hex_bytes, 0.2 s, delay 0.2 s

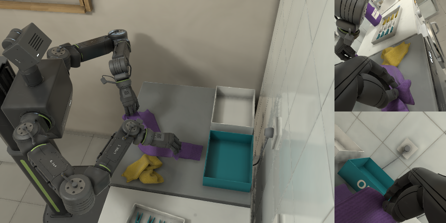R -35 1039 732, 42 91 -2, 90 -42 -5, 0, tips 13 36 102, 17 49 104, 3 49 104, -10 45 102, -23 47 92. L -230 1039 924, 1 100 -4, -32 4 95, 0, tips 14 -37 102, 18 -48 105, 4 -45 104, -10 -42 102, -24 -44 92. Base. Camera 1160, -5 75 66, 100 6 0

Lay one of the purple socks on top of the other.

8DB83E9218217F5819FE580080080080080080080080080080080080080080080072E88290E800800800FFF800800800800800800800800800800800800800800800800800800
